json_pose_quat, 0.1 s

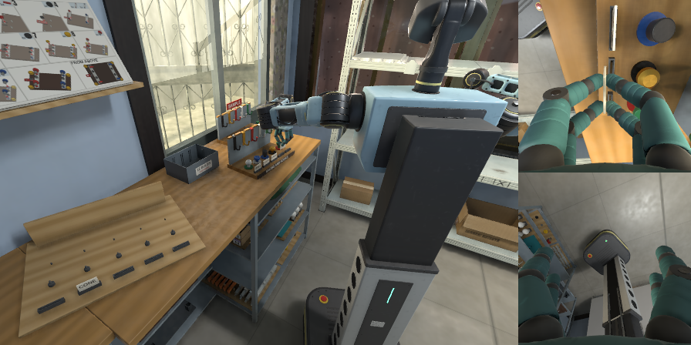R 347 -300 271, 0 0 -100, -68 -73 0, 112, tips 19 -66 131, 19 66 131, -19 66 131, -19 -66 131. L 528 397 111, 0 -1 -100, 51 86 -1, 0, tips 19 7 131, 19 -7 131, -19 -7 131, -19 7 131. Base. Camera -724 375 676, 85 10 -52, 12 -99 0
{"right": {"position": [0.347, -0.300, 0.271], "rotation": [0.000, -0.930, 0.368, 0.001], "gripper": 0.112, "thumb": [0.019, -0.066, 0.131], "index": [0.019, 0.066, 0.131], "middle": [-0.019, 0.066, 0.131], "ring": [-0.019, -0.066, 0.131]}, "left": {"position": [0.528, 0.397, 0.111], "rotation": [0.001, -0.262, -0.965, 0.004], "gripper": 0.000, "thumb": [0.019, 0.007, 0.131], "index": [0.019, -0.007, 0.131], "middle": [-0.019, -0.007, 0.131], "ring": [-0.019, 0.007, 0.131]}, "base": [0.000, 0.000, 0.000]}

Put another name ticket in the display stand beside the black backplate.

{"right": {"position": [0.348, -0.300, 0.271]}, "left": {"position": [0.536, 0.403, 0.083], "rotation": [-0.002, -0.262, -0.965, -0.001], "thumb": [0.019, -0.001, 0.127], "index": [0.019, 0.006, 0.124], "middle": [-0.019, 0.005, 0.125], "ring": [-0.019, -0.005, 0.125]}}
